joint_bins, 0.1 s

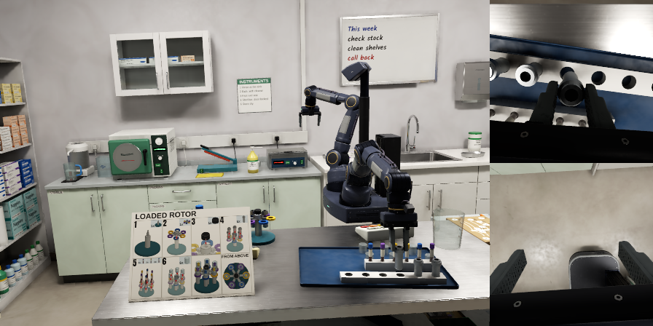R joints 43 -25 3 87 -25 92 41, 169 -493 423, 1 -28 -96, -100 -4 0, 110. L joints 76 43 -23 38 17 71 -6, 121 844 126, 2 17 -98, 100 -9 0, 31. Torso joints 589. Base. Camera 662 2105 690, -2 -98 -19, -100 3 -4

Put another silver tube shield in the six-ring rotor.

128 128 128 128 128 128 128 255 118 121 127 138 124 126 129 61 128 128 128 128
